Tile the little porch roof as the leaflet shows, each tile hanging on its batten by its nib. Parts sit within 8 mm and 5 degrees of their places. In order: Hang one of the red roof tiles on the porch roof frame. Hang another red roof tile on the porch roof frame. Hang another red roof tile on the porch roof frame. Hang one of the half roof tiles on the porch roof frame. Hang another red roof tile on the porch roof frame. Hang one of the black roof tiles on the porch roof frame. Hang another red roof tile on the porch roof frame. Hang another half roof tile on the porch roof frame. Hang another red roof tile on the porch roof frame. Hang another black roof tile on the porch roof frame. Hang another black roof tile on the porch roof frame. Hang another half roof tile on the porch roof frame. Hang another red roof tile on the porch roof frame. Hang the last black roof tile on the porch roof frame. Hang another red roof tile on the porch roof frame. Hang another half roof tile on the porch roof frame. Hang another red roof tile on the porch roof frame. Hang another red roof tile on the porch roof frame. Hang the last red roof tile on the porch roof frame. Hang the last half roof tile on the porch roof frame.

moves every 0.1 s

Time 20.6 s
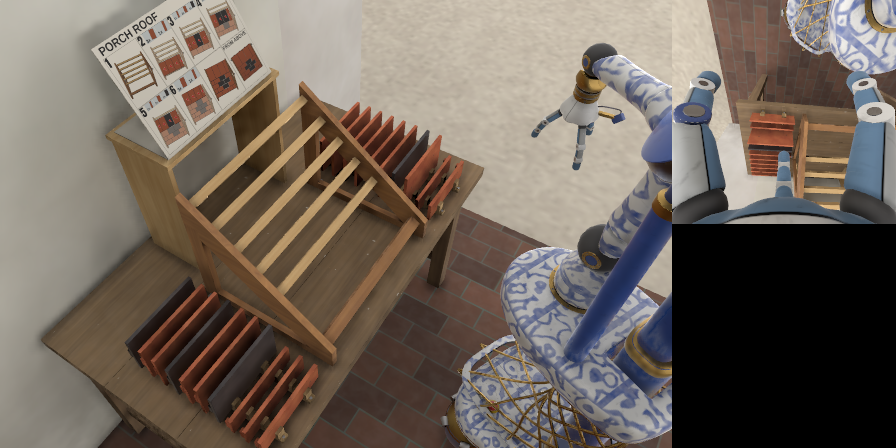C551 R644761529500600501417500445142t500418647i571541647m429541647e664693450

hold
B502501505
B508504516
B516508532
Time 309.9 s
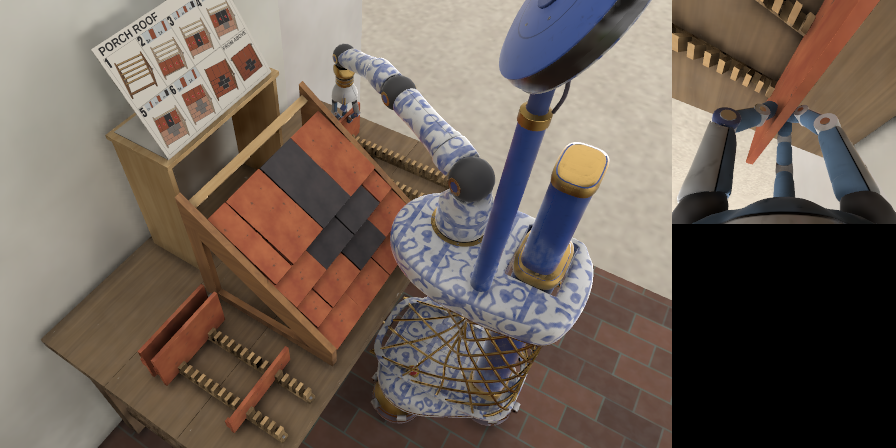C551 R499834640500600500415500553004t500484646i503504645m493505644e539754571

hold
R500498499m531481470
hold
R500497499
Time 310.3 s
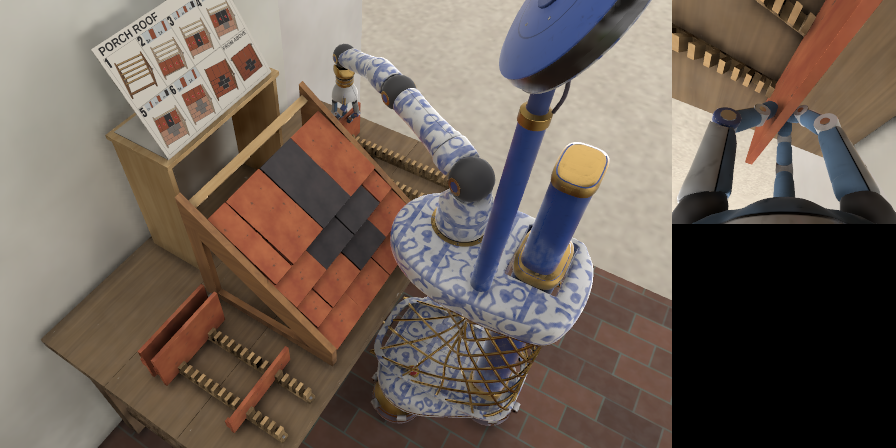C551 R499834640500600500415500553004t500484646i503505645m493505644e539754571

hold
hold
hold
R499490499507500496500
R499483498513500491500
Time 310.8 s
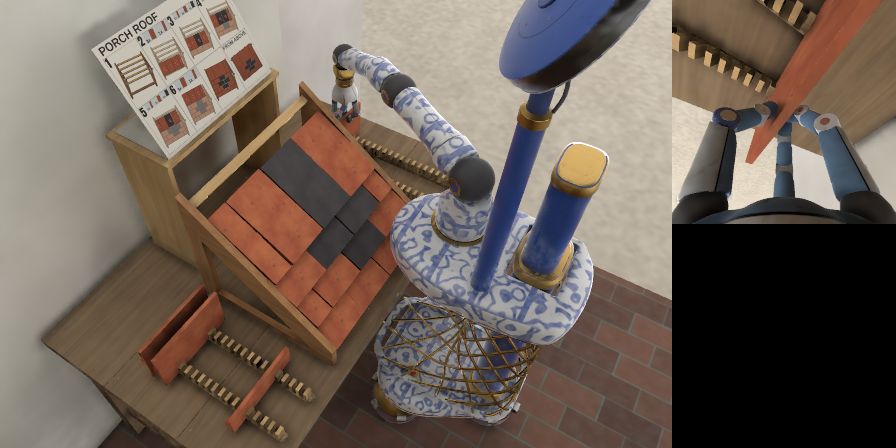C551 R499834640502600503415500553004t500484646i503505645m493505644e537750570

R499480496516500490500
R499482497516500490500
R499482498516500489500
R498480497516500489500
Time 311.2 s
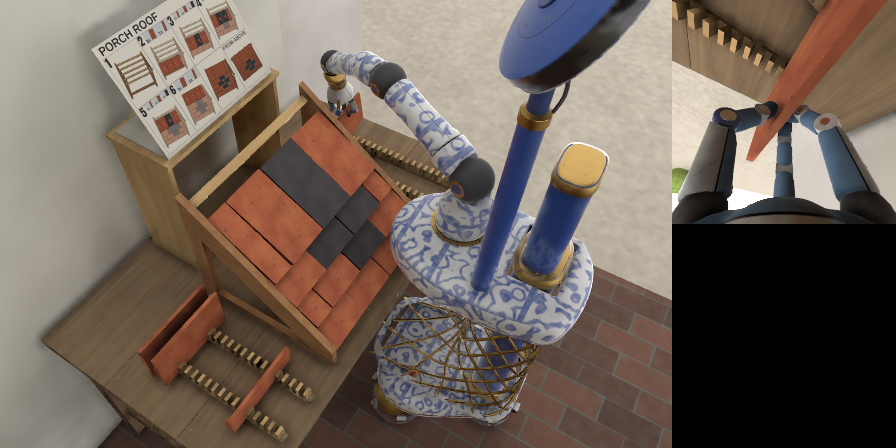C551 R499826640516595526415500553004t500484646i503505645m493505644e528735559

R499472498513500492500
R500462499510500494500
R500452499508500495500
R500446496507500495500
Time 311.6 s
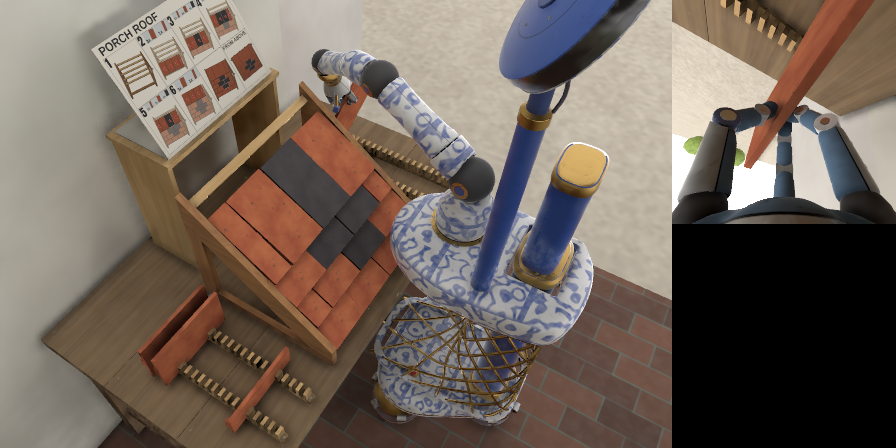C551 R499815640524589540415499552004t500484646i503505645m494504644e524726550

R501443493505497496500
R503444488502493498500
R505450482501488499500
R506457477500483499500
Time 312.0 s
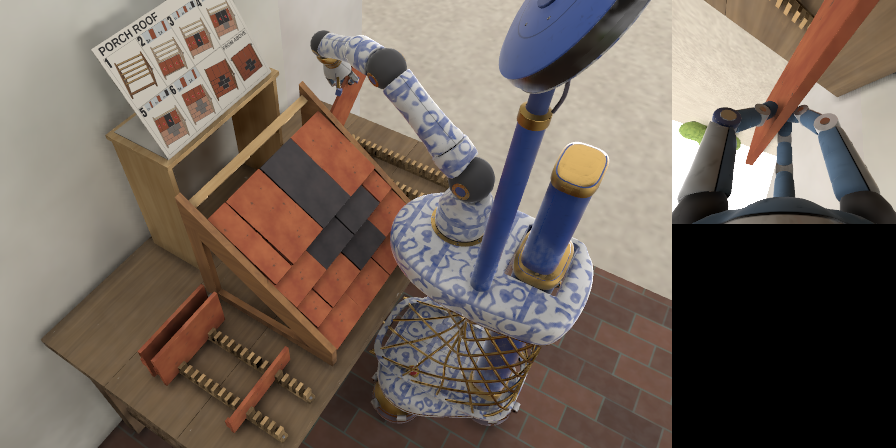C551 R500790635522585548410499543004t500484646i503505645m494505644e528711540

R506462474500481500500
R506464473500481500500
R507465473499482499500
R506464474499482499500
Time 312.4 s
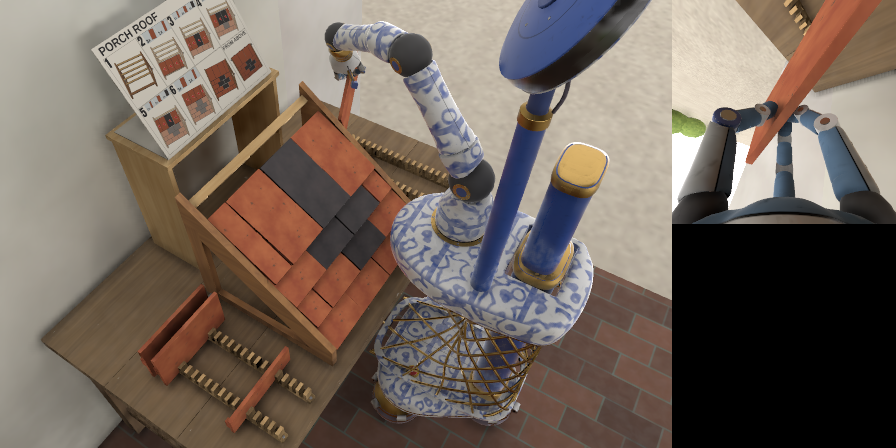C551 R503775624508585553401499517004t500484646i503505645m494505644e540694529

R505463474499481500500
R505461474500481500500
R505460473500481500500
R504460473499481500500
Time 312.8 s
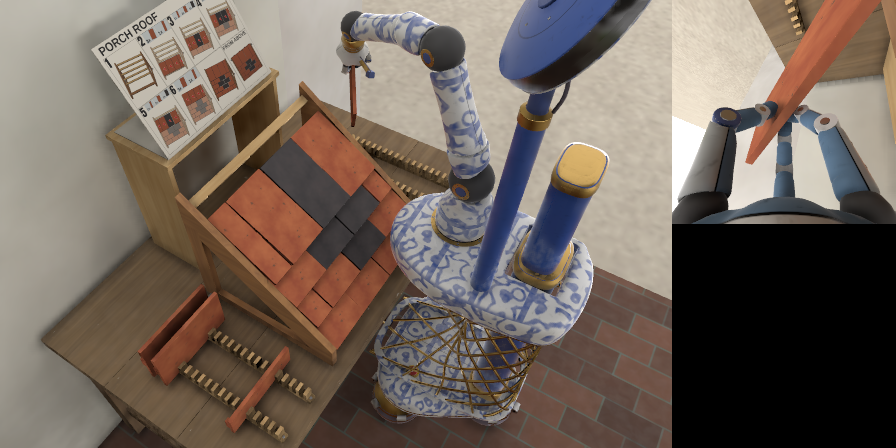C551 R505760613494584553401500489004t500484646i503505645m494505644e556684518

R503458474499481500500
R502457474499482500500
R501457475500482500500
R500459477500484500500
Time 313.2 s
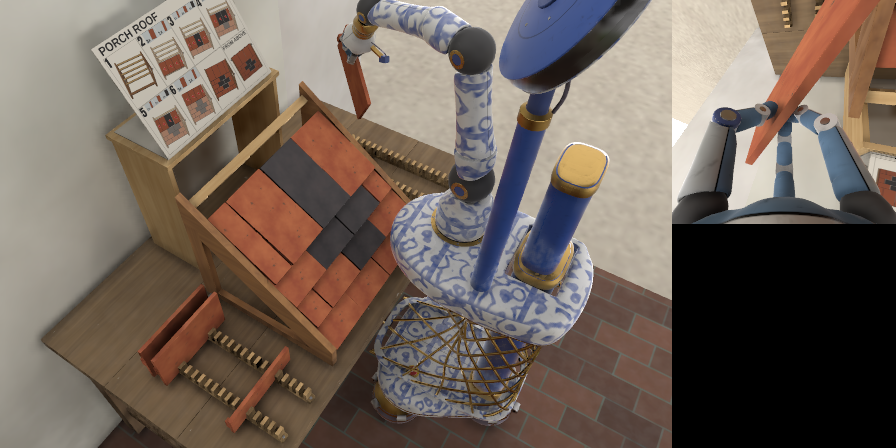C551 R505743602480584550407500463004t500484646i503505645m494504644e569679509

R500466481499487500500
R499474487499490500500
R499485493
hold
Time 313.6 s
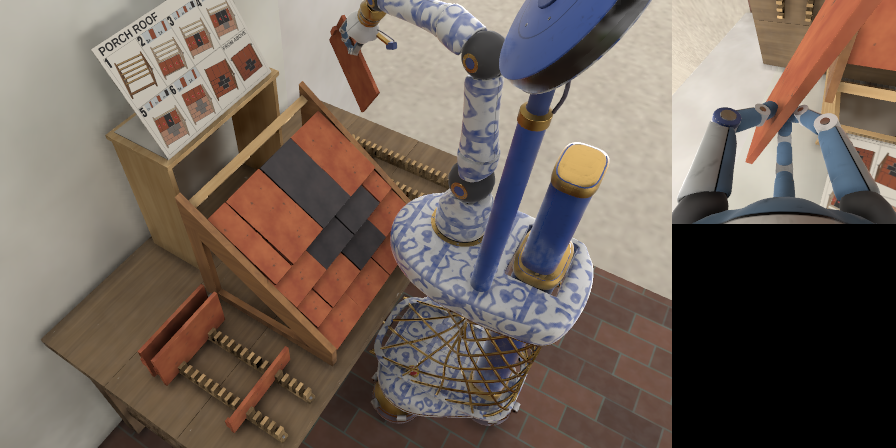C551 R505733596473585546414500449004t500484646i503505645m494505644e573678504

R500498500500500500500
hold
hold
B500505500
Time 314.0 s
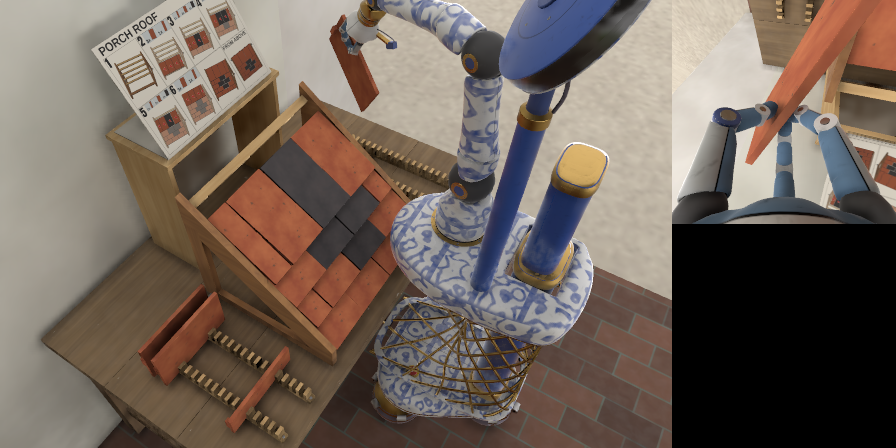C551 R505733596473585546414500449004t500484646i503505645m494505644e573678504

B500512500
B500521500
B500530500
B501537500
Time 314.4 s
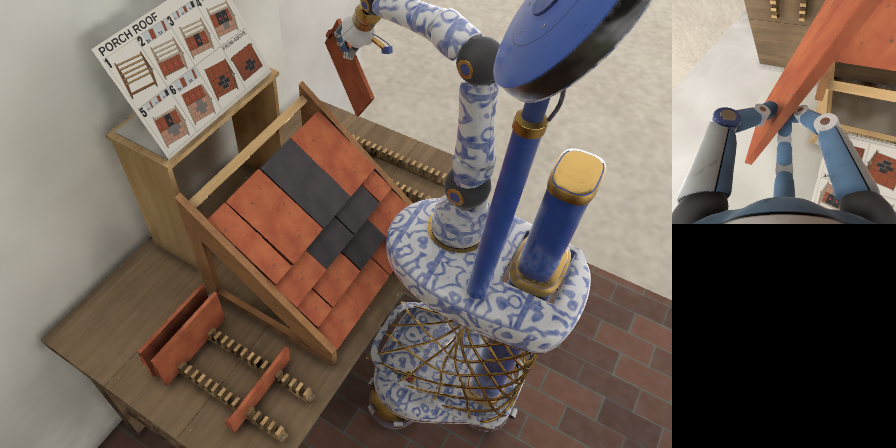C551 R501733590473585546414499449004t500484646i503505645m494504644e569678498

B501543500
B501547500
B500550500
B500551500
